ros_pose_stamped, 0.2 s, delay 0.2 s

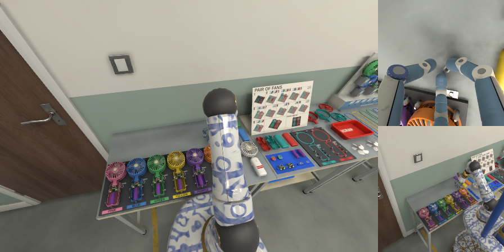R 574 -101 22, 21 32 -93, -49 -79 -38, 17, tips 0 -17 147, 15 9 147, -14 9 146. Base. Camera 41 134 730, 67 -14 -73, -20 -98 0
pose: {position: {x: 0.5741, y: -0.1014, z: 0.0220}, orientation: {x: -0.943, y: 0.271, z: -0.059, w: 0.184}}
gripper: {position: 0.0173}
thumb: {thumb_x: 0.0000, thumb_y: -0.0165, thumb_z: 0.1470}
index: {index_x: 0.0147, index_y: 0.0086, index_z: 0.1470}
middle: {middle_x: -0.0141, middle_y: 0.0086, middle_z: 0.1463}
base: {forward: 0.0000, left: 0.0000, turn_left: 0.000}

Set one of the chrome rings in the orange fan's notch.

pose: {position: {x: 0.5740, y: -0.1015, z: 0.0196}, orientation: {x: -0.943, y: 0.271, z: -0.060, w: 0.184}}
gripper: {position: 0.0179}
thumb: {thumb_x: 0.0000, thumb_y: -0.0166, thumb_z: 0.1470}
index: {index_x: 0.0145, index_y: 0.0083, index_z: 0.1467}
middle: {middle_x: -0.0144, middle_y: 0.0079, middle_z: 0.1465}
base: {forward: 0.0000, left: -0.0001, turn_left: 0.000}
